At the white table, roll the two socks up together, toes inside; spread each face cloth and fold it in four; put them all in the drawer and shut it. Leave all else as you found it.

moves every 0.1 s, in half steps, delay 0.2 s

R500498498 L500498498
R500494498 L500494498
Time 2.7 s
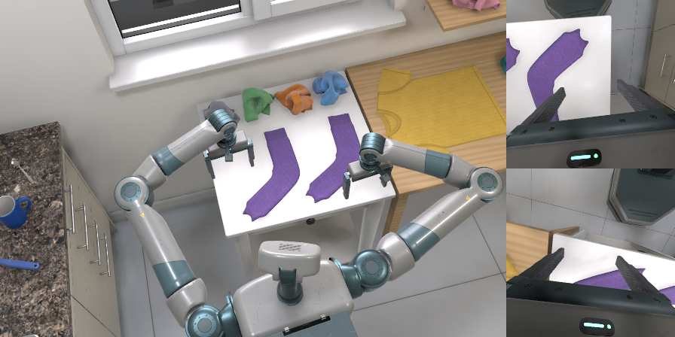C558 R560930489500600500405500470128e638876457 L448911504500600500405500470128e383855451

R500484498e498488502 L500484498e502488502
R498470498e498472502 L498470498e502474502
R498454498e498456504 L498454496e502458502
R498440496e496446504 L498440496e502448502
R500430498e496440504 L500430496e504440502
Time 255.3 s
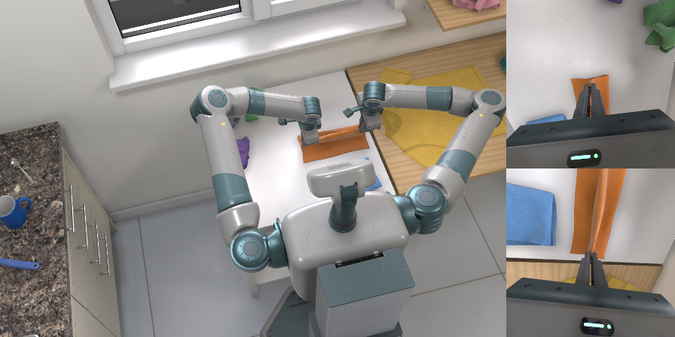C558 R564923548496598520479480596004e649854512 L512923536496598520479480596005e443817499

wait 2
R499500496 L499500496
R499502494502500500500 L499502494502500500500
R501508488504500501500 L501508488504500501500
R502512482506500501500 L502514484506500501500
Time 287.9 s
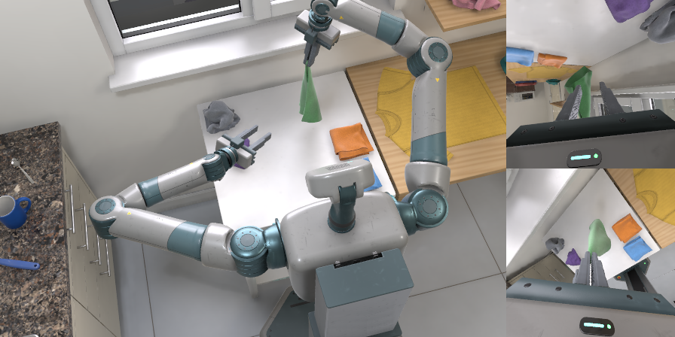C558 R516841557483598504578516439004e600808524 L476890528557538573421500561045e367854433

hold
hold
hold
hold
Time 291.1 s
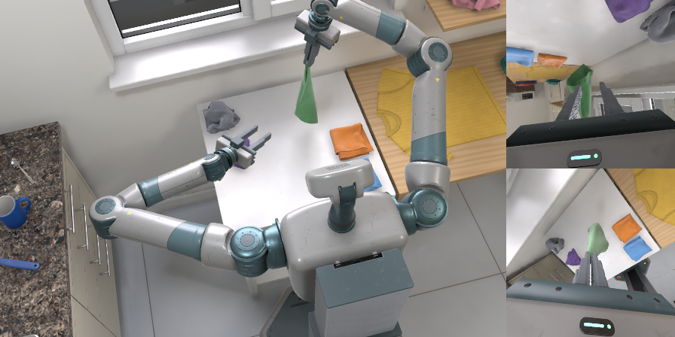C558 R516841557483598504578516439004e600808524 L476890528557538573421500561045e367854433

hold
hold
hold
hold
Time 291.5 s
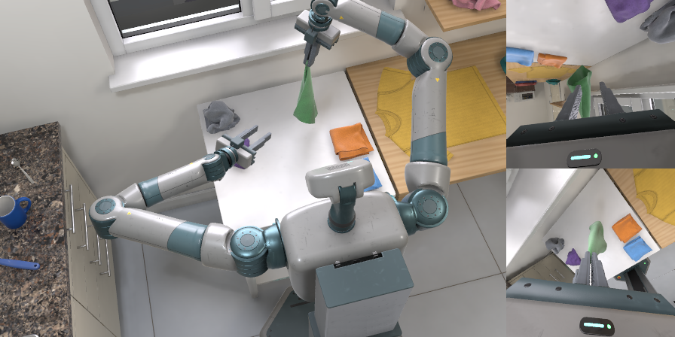C558 R516841557483598504578516439004e600808524 L476890528557538573421500561045e367854433

hold
hold
hold
hold
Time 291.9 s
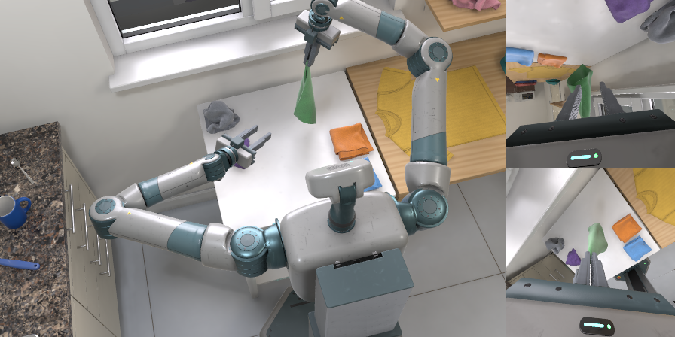C558 R516841557483598504578516439004e600808524 L476890528557538573421500561045e367854433

hold
hold
hold
hold
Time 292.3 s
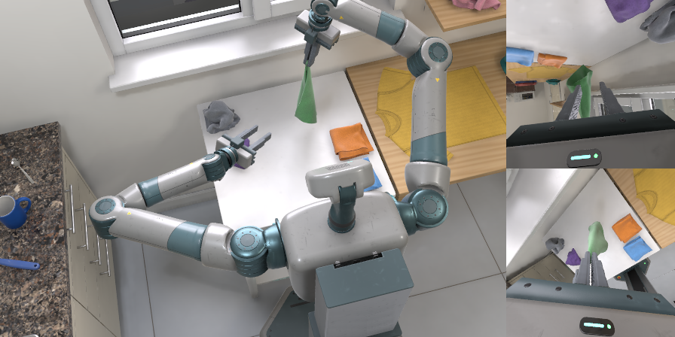C558 R516841557483598504578516439004e600808524 L476890528557538573421500561045e367854433

hold
hold
hold
hold
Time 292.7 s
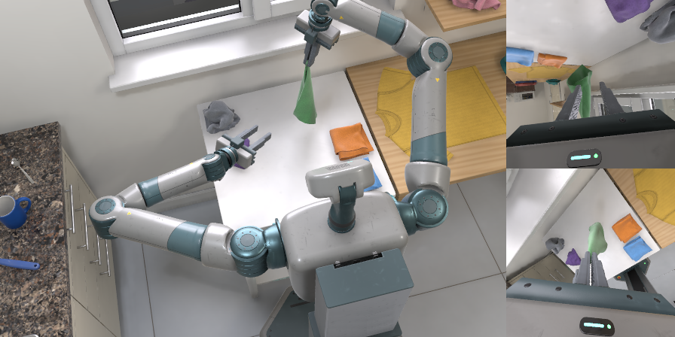C558 R516841557483598504578516439004e600808524 L476890528557538573421500561045e367854433

hold
hold
hold
hold
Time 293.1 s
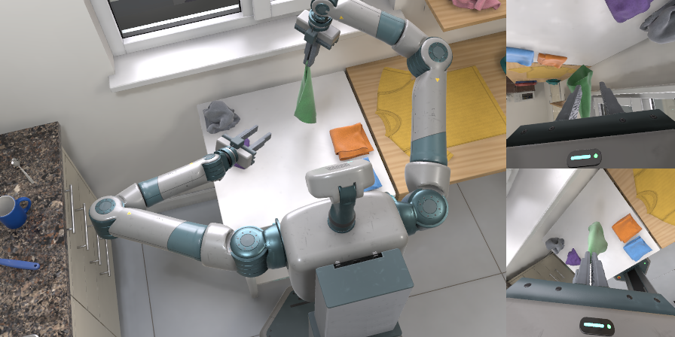C558 R516841557483598504578516439004e600808524 L476890528557538573421500561045e367854433

hold
hold
hold
hold
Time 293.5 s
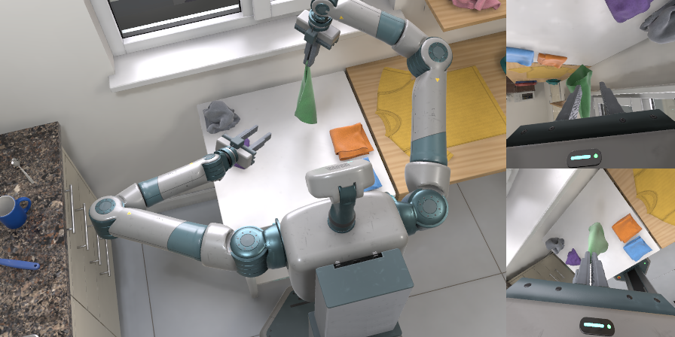C558 R516841557483598504578516439004e600808524 L476890528557538573421500561045e367854433

hold
hold
hold
hold
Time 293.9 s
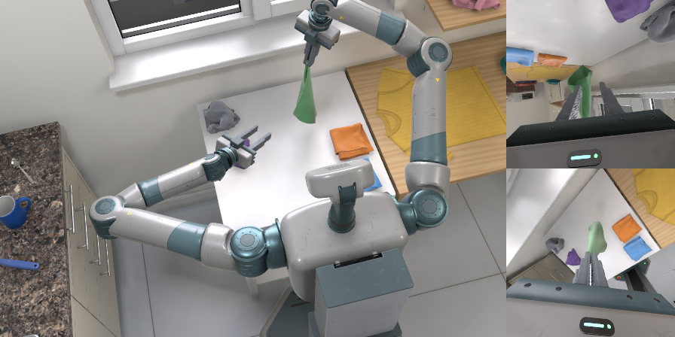C558 R516841557483598504578516439004e600808524 L476890528557538573421500561045e367854433

hold
hold
hold
hold
hold
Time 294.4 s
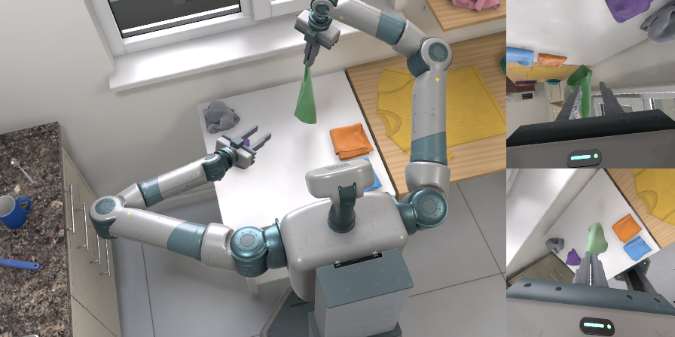C558 R516841557483598504578516439004e600808524 L476890528557538573421500561045e367854433

hold
hold
hold
hold
hold
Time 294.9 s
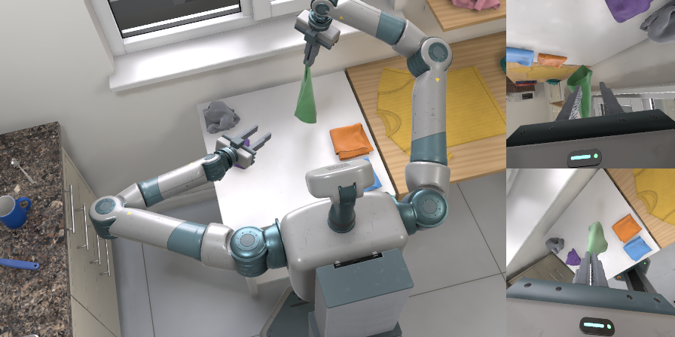C558 R516841557483598504578516439004e600808524 L476890528557538573421500561045e367854433

hold
hold
hold
hold
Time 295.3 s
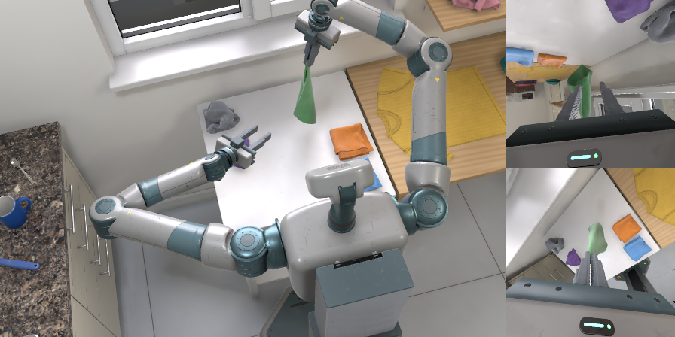C558 R516841557483598504578516439004e600808524 L476890528557538573421500561045e367854433

hold
hold
hold
hold
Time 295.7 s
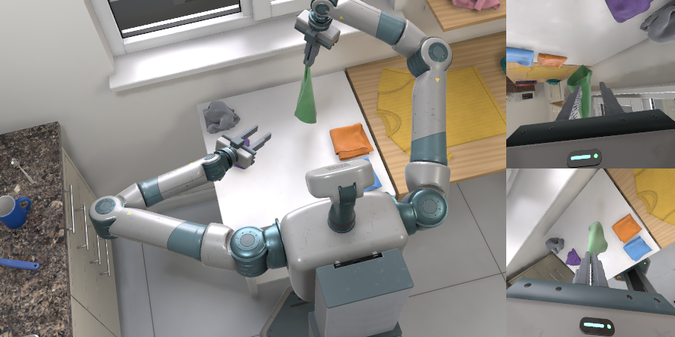C558 R516841557483598504578516439004e600808524 L476890528557538573421500561045e367854433

hold
hold
hold
hold
hold
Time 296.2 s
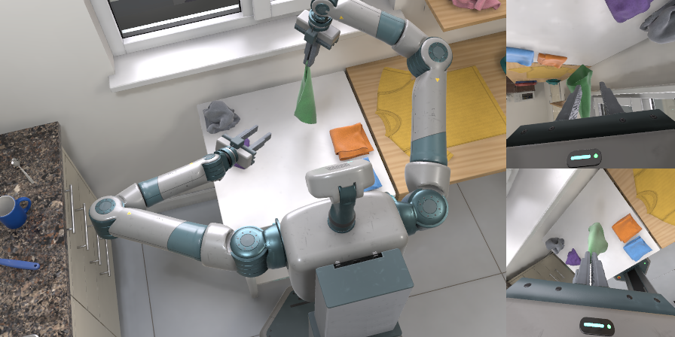C558 R516841557483598504578516439004e600808524 L476890528557538573421500561045e367854433

hold
hold
hold
hold
